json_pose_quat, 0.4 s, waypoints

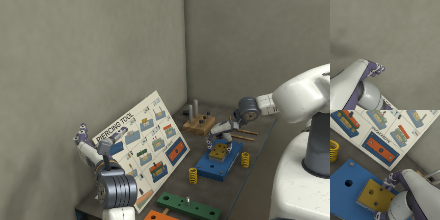R 434 -444 876, 0 0 -100, 100 0 0, 51, tips 14 13 124, 23 79 126, 6 79 125, -10 43 56, -22 42 51. L 586 46 1196, 28 -95 13, -96 -28 2, 96, tips 15 12 123, 21 -106 124, 4 -106 125, -13 -107 122, -28 -104 102. Base. Camera 43 628 1632, 46 -77 -45, -87 -48 -6
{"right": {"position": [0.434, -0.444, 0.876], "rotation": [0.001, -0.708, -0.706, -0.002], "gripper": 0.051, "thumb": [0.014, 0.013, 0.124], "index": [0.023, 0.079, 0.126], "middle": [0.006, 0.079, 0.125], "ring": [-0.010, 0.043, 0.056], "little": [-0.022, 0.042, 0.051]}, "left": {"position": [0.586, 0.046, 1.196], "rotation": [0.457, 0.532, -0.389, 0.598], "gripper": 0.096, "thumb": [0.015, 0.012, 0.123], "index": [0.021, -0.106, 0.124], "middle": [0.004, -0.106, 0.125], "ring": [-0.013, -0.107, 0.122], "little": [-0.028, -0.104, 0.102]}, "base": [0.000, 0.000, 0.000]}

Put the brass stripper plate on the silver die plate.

{"right": {"position": [0.434, -0.444, 0.879], "rotation": [0.003, -0.708, -0.706, -0.001], "gripper": 0.068, "thumb": [0.015, 0.005, 0.124], "index": [0.023, 0.088, 0.125], "middle": [0.006, 0.088, 0.125], "ring": [-0.010, 0.040, 0.059], "little": [-0.021, 0.040, 0.056]}}
